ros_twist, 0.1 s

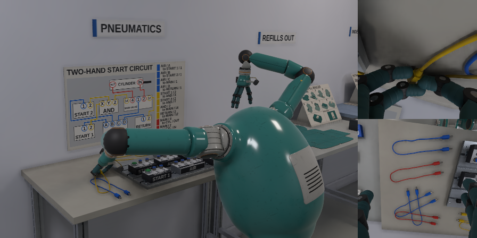R 320 -376 1110, 0 0 -100, 0 100 0, 126, tips 0 -75 146, 12 74 147, -12 74 147. L 593 329 857, 64 -6 -77, -14 97 -19, 0, tips 0 9 128, 12 -13 130, -12 4 127. Base. Camera -709 1297 1489, 64 -73 -24, -75 -66 2

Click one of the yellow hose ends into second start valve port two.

right_twist: {linear: {x: 0.000, y: 0.000, z: 0.000}, angular: {x: 0.00, y: 0.00, z: 0.00}}
right_gripper: {position: 0.126}
right_thumb: {thumb_x: 0.000, thumb_y: 0.000, thumb_z: 0.000}
right_index: {index_x: 0.000, index_y: 0.000, index_z: 0.000}
right_middle: {middle_x: 0.000, middle_y: 0.000, middle_z: 0.000}
left_twist: {linear: {x: 0.000, y: 0.000, z: 0.040}, angular: {x: 0.00, y: 0.00, z: 0.00}}
left_gripper: {position: 0.000}
left_thumb: {thumb_x: 0.000, thumb_y: 0.000, thumb_z: 0.000}
left_index: {index_x: 0.000, index_y: 0.000, index_z: 0.000}
left_middle: {middle_x: 0.000, middle_y: 0.000, middle_z: 0.000}
cmd_vel: {linear: {x: 0.000, y: 0.000}, angular: {z: 0.00}}
